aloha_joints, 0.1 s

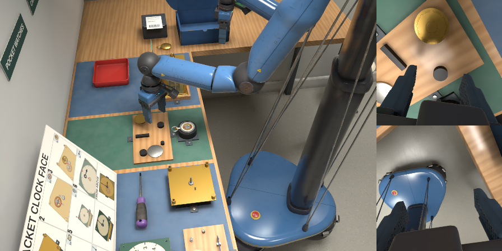R joints 13 -10 120 0 -110 -13, 359 -278 982, 0 0 -100, 0 -100 0, 94. L joints -2 14 80 0 -95 -22, 525 198 916, 0 0 -100, -41 -91 0, 62. Torso joints 830. Base. Camera 171 1031 1798, 18 -66 -73, -97 -25 -1
[-0.041, 0.250, 1.400, -0.003, -1.653, -0.386, 0.66, 0.220, -0.173, 2.097, 0.000, -1.924, -0.220, 1.00, 0.830, 0.000, 0.000, 0.000]

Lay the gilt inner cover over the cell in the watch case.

[-0.045, 0.373, 1.205, -0.005, -1.575, -0.190, 0.66, 0.221, -0.174, 2.097, 0.000, -1.922, -0.221, 1.00, 0.830, 0.000, 0.000, 0.000]
